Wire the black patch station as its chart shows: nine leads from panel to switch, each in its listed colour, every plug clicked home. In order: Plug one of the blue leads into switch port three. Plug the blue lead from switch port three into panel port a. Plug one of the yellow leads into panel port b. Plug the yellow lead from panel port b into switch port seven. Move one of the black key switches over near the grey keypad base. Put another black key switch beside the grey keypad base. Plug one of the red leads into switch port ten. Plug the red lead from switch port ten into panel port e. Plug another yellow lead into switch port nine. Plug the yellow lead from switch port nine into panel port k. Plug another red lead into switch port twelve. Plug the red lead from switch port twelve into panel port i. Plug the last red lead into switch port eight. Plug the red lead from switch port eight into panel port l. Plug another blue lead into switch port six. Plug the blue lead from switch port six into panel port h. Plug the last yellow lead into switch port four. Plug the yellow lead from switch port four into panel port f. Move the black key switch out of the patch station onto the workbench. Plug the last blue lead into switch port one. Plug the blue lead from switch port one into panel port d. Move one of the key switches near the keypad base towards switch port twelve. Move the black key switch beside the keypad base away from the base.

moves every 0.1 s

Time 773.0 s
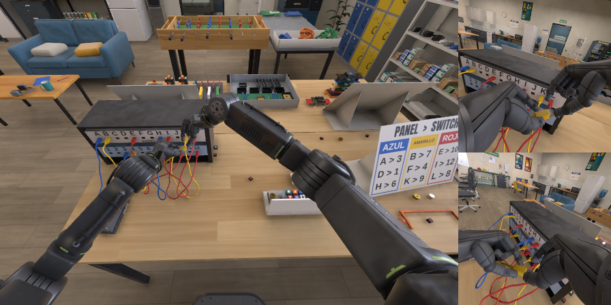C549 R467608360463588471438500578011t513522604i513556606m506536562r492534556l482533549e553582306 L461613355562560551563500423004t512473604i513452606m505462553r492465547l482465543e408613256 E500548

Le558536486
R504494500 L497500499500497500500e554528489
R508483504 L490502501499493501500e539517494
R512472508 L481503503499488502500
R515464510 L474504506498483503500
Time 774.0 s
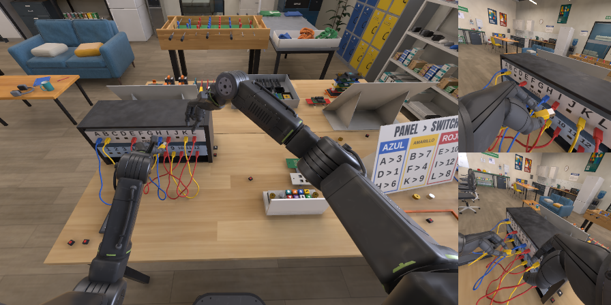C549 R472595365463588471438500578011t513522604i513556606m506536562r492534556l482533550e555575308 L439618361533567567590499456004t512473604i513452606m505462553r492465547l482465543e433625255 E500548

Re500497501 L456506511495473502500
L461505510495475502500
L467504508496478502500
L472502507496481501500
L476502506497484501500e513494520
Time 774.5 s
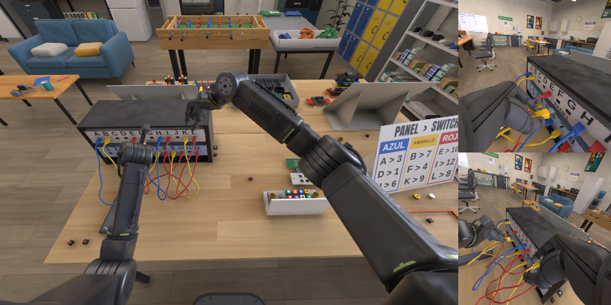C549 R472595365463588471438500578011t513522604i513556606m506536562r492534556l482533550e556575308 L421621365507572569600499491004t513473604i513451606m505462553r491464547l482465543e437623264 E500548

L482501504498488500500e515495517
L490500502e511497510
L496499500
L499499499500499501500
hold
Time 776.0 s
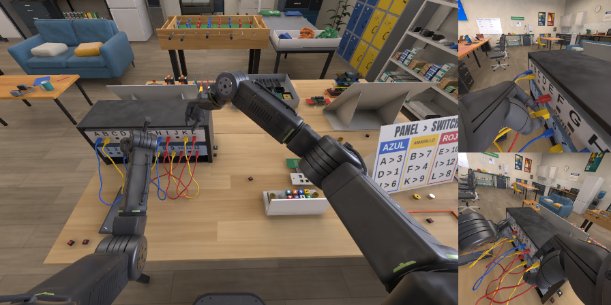C549 R472595364463588471438500578011t513522604i513556606m506536562r492534556l482533550e556575308 L415627374499578563600500502004t513473604i513452606m505462553r491464547l482465543e441618274 E500548

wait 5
L500499498
hold
hold
hold
L501499501501500505500
L502499502502500508500
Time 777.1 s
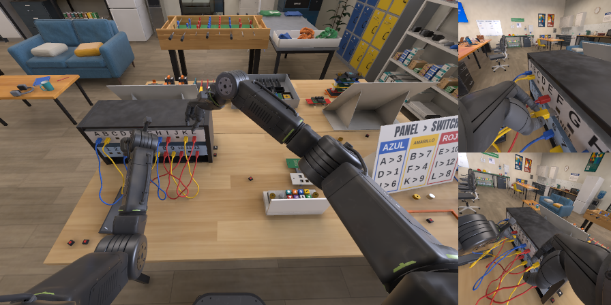C549 R472595364463588471438500578011t513522604i513556606m506536562r492534556l482533550e556575308 L415627375497577563600502502004t513473604i513452606m505462553r491464547l482465543e441618274 E500548

L502499504502500508500
L502499504
L501499504
L501499503
L501499502
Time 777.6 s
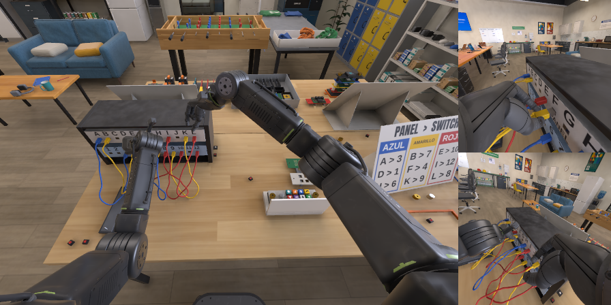C549 R472595364463588471438500578011t513522604i513556606m506536562r492534556l482533550e556575308 L415627377493576564600508502004t513473604i513452606m505462553r491464547l482465543e442617275 E500548

L501499502
L501499502t500489497i502512495
L501499502
L501499502
L501499501
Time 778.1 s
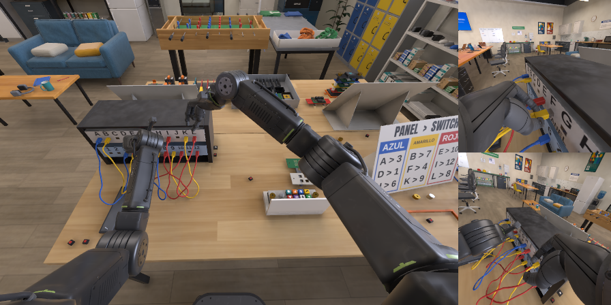C549 R472595365463588471438500578011t513522604i513556606m506536562r492534556l482533550e556575309 L415627378493576564600508502004t512474604i513452605m505462553r491464547l482465543e442617277 E500548

hold
hold
Lt503482494i503518493r500500501
L501500501t504476491i504523489
L502500502i504524488
L502499504i502526487r500500499
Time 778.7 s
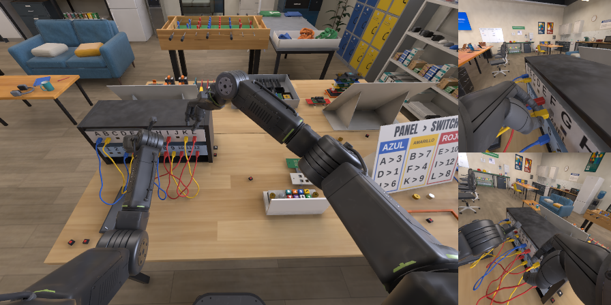C549 R472595365463588471438500578011t513522604i513556606m506536562r492534556l482533550e556575309 L415627379493576564600508502003t512472604i514451606m505462553r491464548l482465543e442617277 E500548

L502499504t504477490
L502499503i505525487
L502499502
L502499502
hold
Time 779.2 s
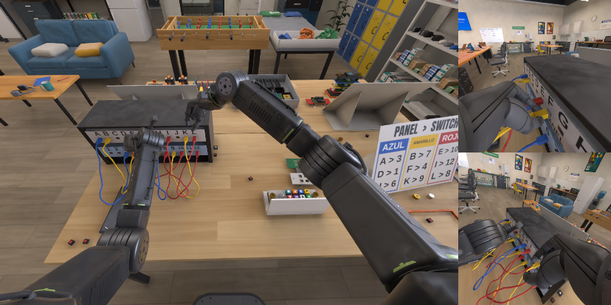C549 R472595365463588471438500578011t513522604i513556606m506536562r492534556l482533550e556575309 L415627380493576564600508502002t512472604i513451606m505462553r491464547l482465543e442616278 E500548

L502500502
hold
hold
hold
hold
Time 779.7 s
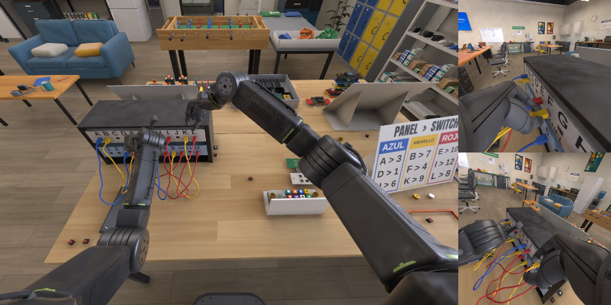C549 R472595365463588471438500578011t513522604i513556606m506536562r492534556l482533550e556575309 L415627380493576564600508502002t512472604i513451606m505462553r491464547l482465543e442616278 E500548

Lt505480493i504522490r500499500
Lt505486495i503517493
L501499501t504490497i502513495
Lt504492498i502510497
L501500500t504494499i502508497
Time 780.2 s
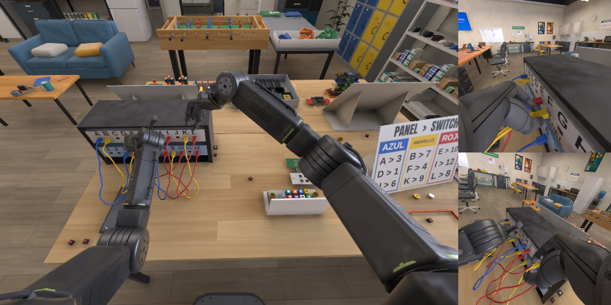C549 R472595365463588471438500578011t513522604i513556606m506536562r492534556l482533550e555575309 L415627380493576564600508502004t512473604i513451606m505462553r491464547l482465543e442616278 E500548

Lt504496499i501507498m500500501r500501501l500500501
Lt502496499i500506498m500501502r500501502l500500502
L501499500t501497499i500505498m500501503r500501503l501501503
L501499499i501504499m500501504r500501503
Lt500498500l501501502
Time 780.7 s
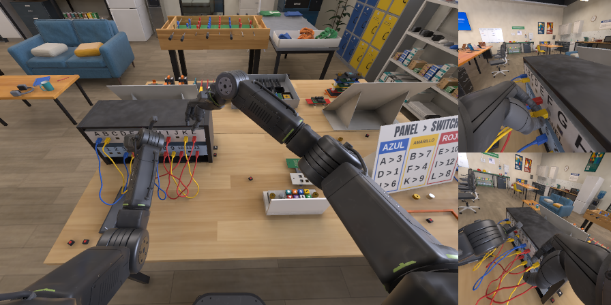C549 R472595365463588471438500578011t513522604i513556606m506536562r492534556l482533550e556575309 L415627379493576564600508502004t513473604i513450606m505464557r491465550l482466545e442616278 E500548

Lm500500503r500501502l500500502
Li500504499l500500502
Lm500500502r500500502
Lt500498499
L500499498r500500501
L500499498501501500500m500500501
L500500497502501500500l500501501
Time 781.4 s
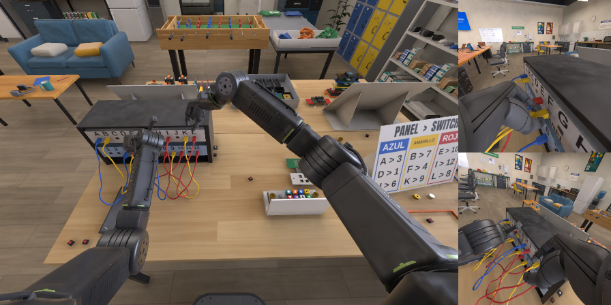C549 R472595364463588471438500578011t513522604i513556606m506536562r492534556l482533550e556575308 L415627379493576565600508501005t513474604i513451606m505464560r492466553l482466548e442616277 E500548

L501500496503502500500i500503499
L501501494504503500500t500498500
L501501492505504500500
L500501490506505500500
L500502489507505500500
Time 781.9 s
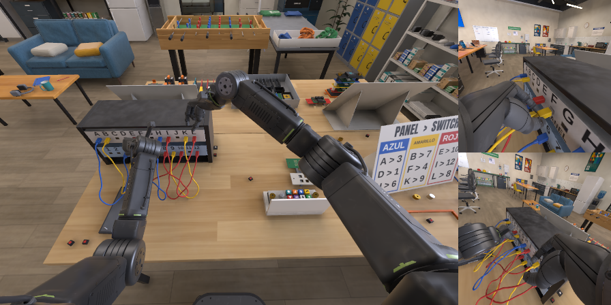C549 R472595364463588471438500578011t513522604i513556606m506536562r492534556l482533550e556575308 L415628377497571570600508497005t514475605i513451606m505464560r492466553l482467549e441619272 E500548

L500502489508505500500e487508481
L500501490508505500500e485506482
L500500493e488503488
L501500496i500501500r500500501
Lt499498500m500500502r500500502l501500502
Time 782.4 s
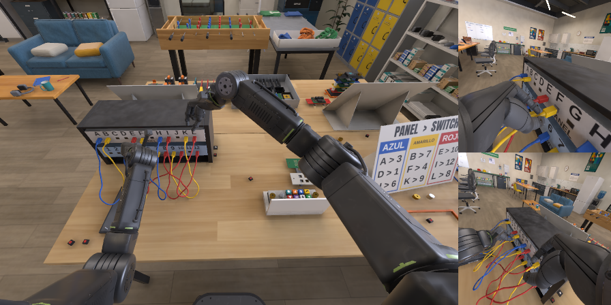C549 R472595365463588471438500578011t513522604i513556606m506536562r492534556l482533550e556575309 L415628374501565576599508492002t513473604i514453605m505464560r492466554l482467549e436622265 E500548

Lt499495500i500503500
Li500504500l500500501
L500499499501501499500i500501500
L499500499504503495500t501494498i501505498
L499500499507506491500t501489497i502509497m500500497r500500497l501500498
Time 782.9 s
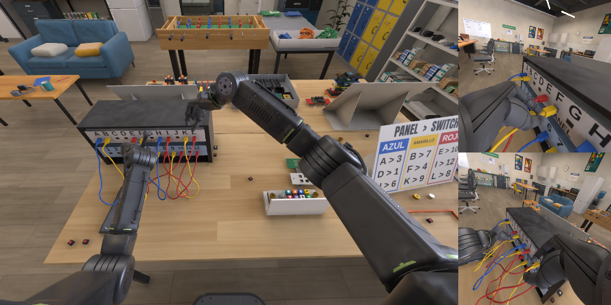C549 R472595365463588471438500578011t513522604i513556606m506536562r492534556l482533550e555575309 L415629374504563577599505490000t512470605i514454605m505464562r492466555l482468550e435622265 E500548

L499500501508506492500i502510497
L500500503506505495500t501490497
L501499506t501489496i501512496m500500497r500500498l501500498
L502499509t502487496i502513495r500500498
L503499511t502486495m500500497r500500498l500500498
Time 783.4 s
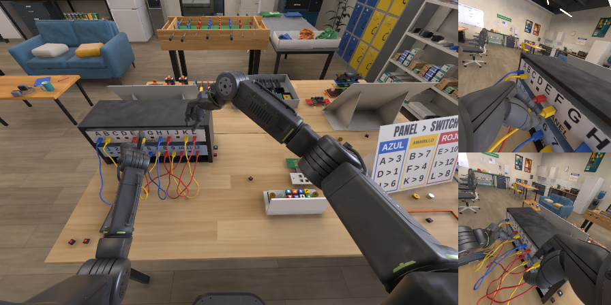C549 R472595365463588471438500578011t513522604i513556606m506536562r492534556l482533550e555575310 L415628376512558581599500485000t512470605i514455606m505464557r492466551l483467547e434622264 E500548

L503500512i502513495m500500497r500500498l500500498
L504500512r500500498
L504500513
L504501515m500499498r500499498l500499498
L504501516
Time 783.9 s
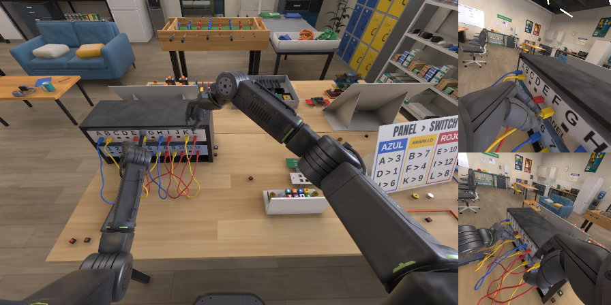C548 R472595366463588471438500578011t513522604i513556606m506536562r492534556l482533550e555575311 L415628379512558581599500486000t510470605i514456606m505463554r492466549l482467544e435622268 E500548

L505501516
L505502516501501500500
Lr500499499l500499499
hold
hold
R520504500499504500500t500496500i500504500 L504501510
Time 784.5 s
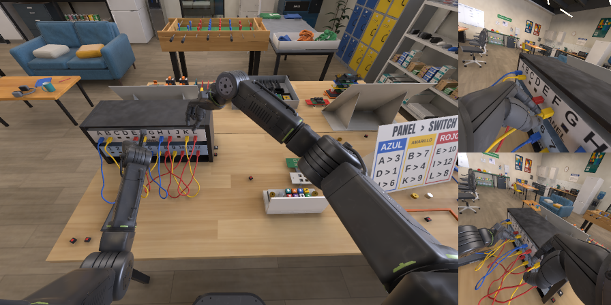C548 R472594366463588471438499578011t513522604i513556606m506536562r492534556l482533550e556575312 L415628380512558581599500486000t510470605i514456606m505462553r492464547l482466543e435621269 E500548

R539505494499509501500 L503500505
R553506489499513501500 L503500501
R557505485499515502500 L503500498r499499500l500499500
R561504481499516502500 Lt503491497i501507497m500500502r499500501l500500501
R566504477499517502500e565512471 L502500499t503501499i500497499m500501506r500501503l500501503
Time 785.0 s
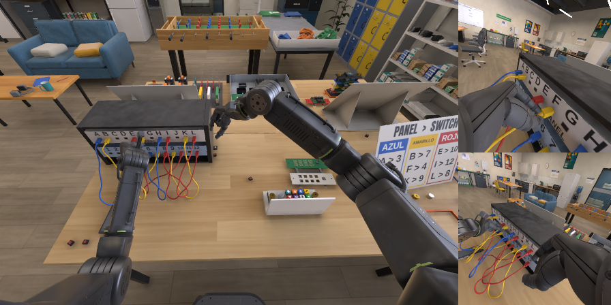C549 R495597358456587479455499590017t513518604i513560606m506536562r492534556l482533550e578582303 L415628376513557581599500485000t511470604i514454606m505463554r491464548l482465543e434622264 E500548

R570504475499518501500 L502498497t502507500i499490500m500501507r500501505l501502506
R573504474499519501500 L502495494t502508500i499489499m500500504r500501504l500501504e496500497
R574504474498519502500 L500491488i499490500m500500502e494501493
R573504473499519502500 L498488483t500503500i500496500m500500502r500500502l500500501
R572504473499519502500 L496484477l501500501
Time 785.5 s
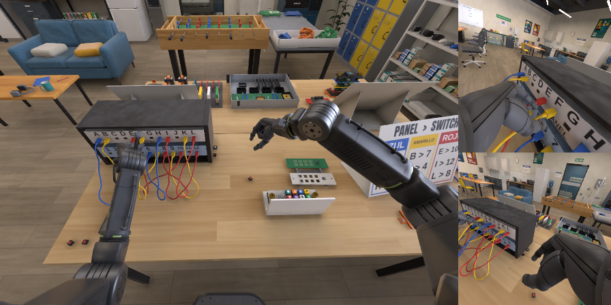C549 R525599348449586492483499599017t513518604i513560606m506536562r492534556l482533550e605584284 L414625372513557581599500485012t513477604i513443605m506463561r491465553l482467548e432623261 E500548

R572504473499520501500 L495481473i500501500m500500502r500500502l501500501
R573505474499520501500 L495477468l500500501
R573504475499520501500 L495476464500501500500l500500501e488503477
R572504475500519502500 L499478461500505500500r500501501e483502471
R572504474500519502500 L504482459500510500500e479500465
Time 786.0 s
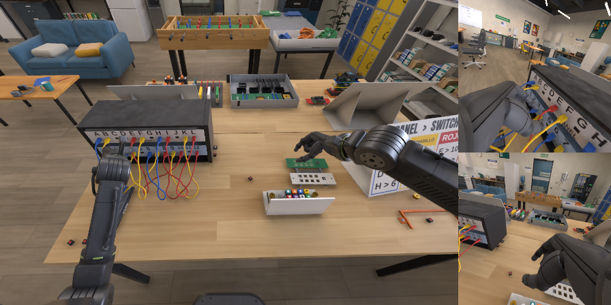C549 R557601338447584508513499599017t513518604i513560606m506536562r492534556l482533550e626573257 L413616358515557581598500482012t513478604i513443605m506463562r492466555l482467550e427624251 E500548

R571504474500519501500 L508485458500514500500e476497460
R570504474500519501500 L509486458500516500500
R570504475500519501500e502425455 L509487461500516500500
R570504475500519501500 L509489465500515500500
R571504475500520501500 L508490470500513500500
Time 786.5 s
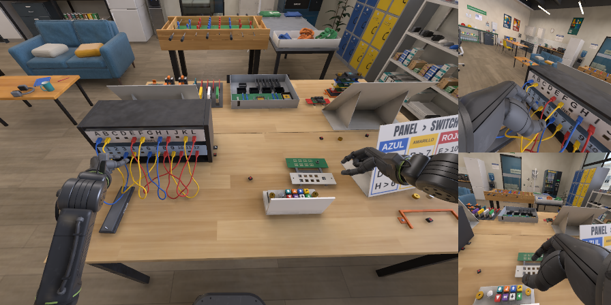C549 R589603328449583523541500591017t513518604i513560606m506536562r492534556l482533550e631541235 L418610341532557575592500460012t513478604i513443605m506463562r492466555l482467550e418622234 E500548

R571504474500520501500 L507491475500511500500
R569504475501519501500 L504494483
R566504476501518501500
R560504478501517501500
R554504481500516501500
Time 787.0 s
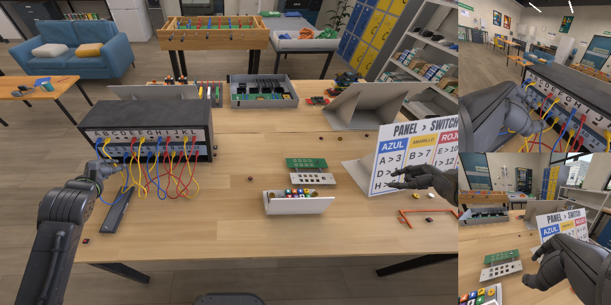C549 R618605318456581538565500576017t513518604i513560606m506536562r492534556l482533550e628531221 L419608336538557573588500453012t513478604i513443605m506463562r492466555l482467550e414620227 E500548

R550503482500515500500
R546503484500513500500
R531502488500509500500
R515501493
hold
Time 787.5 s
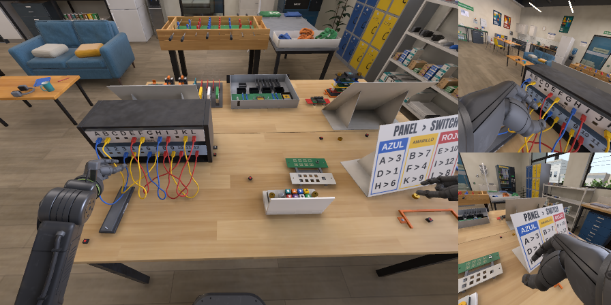C549 R633606313461581544575500566017t513518604i513560606m506536562r492534556l482533550e626530216 L419608336538557573588500453012t513478604i513443605m506463562r492466555l482467550e413620227 E500548

hold
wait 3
R498499500 L499500499
R497499501 L498501499
hold
L498500499
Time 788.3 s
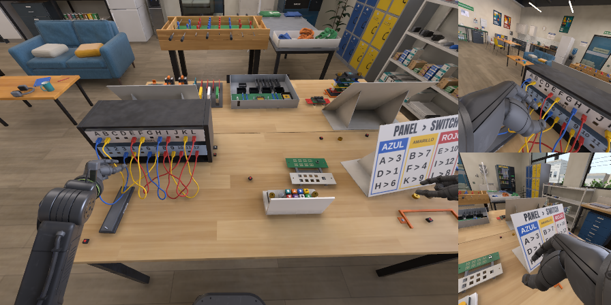C549 R633606314461581544575500566017t513518604i513560606m506536562r492534556l482533550e626531216 L419608336538557573588500453012t513478604i513443605m506463562r492466555l482467550e414620227 E500548

hold
hold
hold
B500500503
B502501511
B504501521
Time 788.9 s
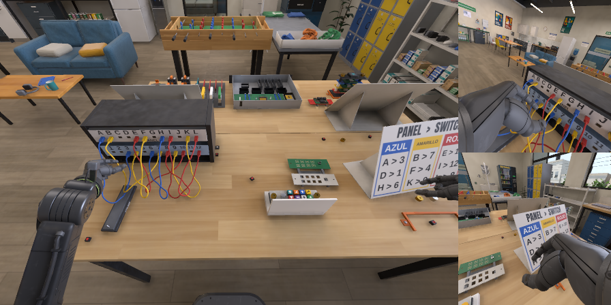C548 R633606314461581544575500566017t513518604i513560606m506536562r492534556l482533550e626531216 L419608336538557573589500453012t513478604i513443605m506463562r492466555l482467550e413620228 E500548

B505502532
B507502542
B509503550
B510503558
B511504565
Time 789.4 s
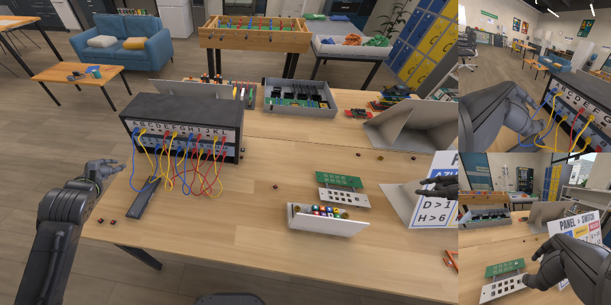C549 R633606314461581544575500566017t513518604i513560606m506536562r492534556l482533550e626531213 L419608336538557573588500453012t513478604i513443605m506463562r492466555l482467550e414620228 E500548

B512504571
B512505575
B513505578
B513505580
B513505580
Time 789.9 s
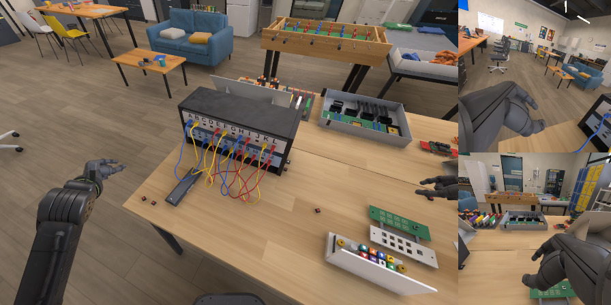C549 R633606314461581544575500566017t513518604i513560606m506536562r492534556l482533550e626530212 L419608336538557572588500453012t513478604i513443605m506463562r492466555l482467550e414620229 E500548

B513505579
B513504576
B512504572
B511504567
B510504560
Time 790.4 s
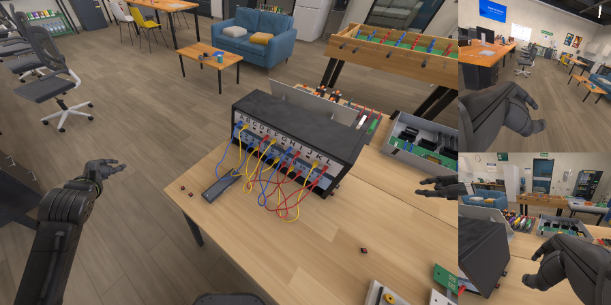C549 R633606314461581544575500566017t513518604i513560606m506536562r492534556l482533550e626530213 L419608336538557572588500453012t513478604i513443605m506463562r492466555l482467550e414620228 E500548

B509503552
B508502543
B506502534
B504501524
B502501513
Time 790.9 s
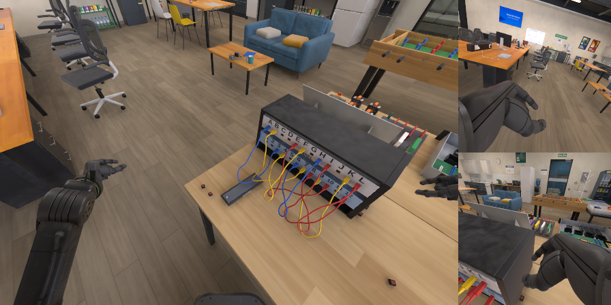C549 R633606314461581544575500566017t513518604i513560606m506536562r492534556l482533550e627530215 L419608336538557572588500453012t513478604i513443605m506463562r492466555l482467550e414620227 E500548

R500499498501500500500
hold
hold
hold
hold
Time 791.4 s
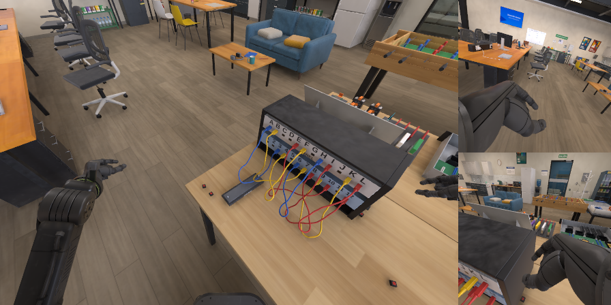C549 R633606314461581545575500566017t513518604i513560606m506536562r492534556l482533550e626531216 L419608336538557573588500453012t513478604i513443605m506463562r492466555l482467550e413620227 E500548

hold
hold
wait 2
Re501508495
Re501514489
Re501520486
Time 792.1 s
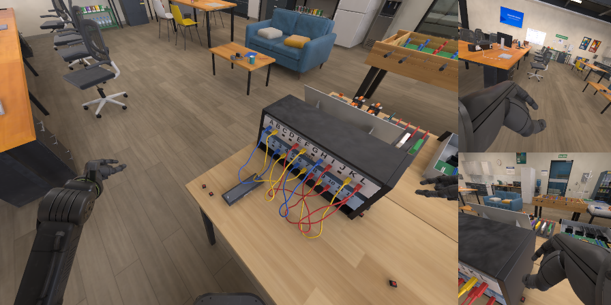C549 R633606314461581545575500566017t513518604i513560606m506536562r492534556l482533550e627533214 L419608336538557573588500453012t513478604i513443605m506463562r492466555l482467550e413620227 E500548

Re501523487
Re501527486
Re500530485
Re499533485
Re498535487 Le500501501
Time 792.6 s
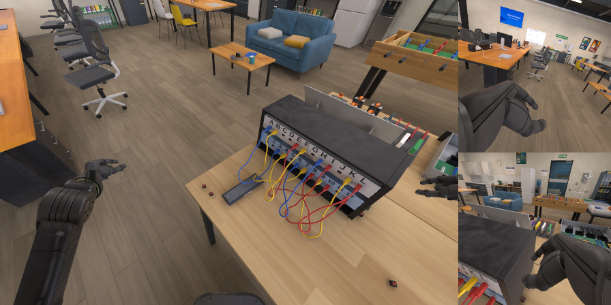C549 R633606314461581545575500566017t513518604i513560606m506536562r492534556l482533550e627545208 L419608336538557572588500453012t513478604i513443605m506463562r492466555l482467550e413620227 E500548

Re497537488 Le500499500
Re495541489
Re494543493
Re492546494
Re490548497
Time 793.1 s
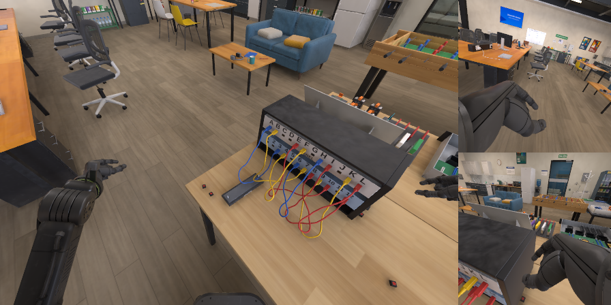C549 R633606314461581545575500566017t513518604i513560606m506536562r492534556l482533550e625563204 L419608336538557572588500453012t513478604i513443605m506463562r492466555l482467550e413620227 E500548

Re487552500
Re484555504
Re482556509
Re480555513
Re484540513
